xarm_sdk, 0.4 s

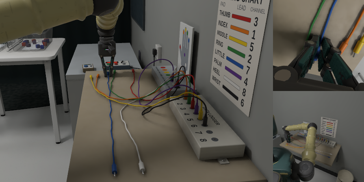R 805 155 818, 0 0 -100, -89 45 0, 10. Base. Camera 242 -920 1219, 52 76 -38, 83 -56 0
arm.set_servo_cartesian([804.7, 155.5, 818.0, 179.9, 0.0, -116.8])
arm.set_gripper_position(78)
base.move(0.0, 0.0, 0.0)

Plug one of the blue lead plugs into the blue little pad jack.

arm.set_servo_cartesian([804.8, 155.8, 827.1, 180.1, -0.2, -116.6])
arm.set_gripper_position(0)
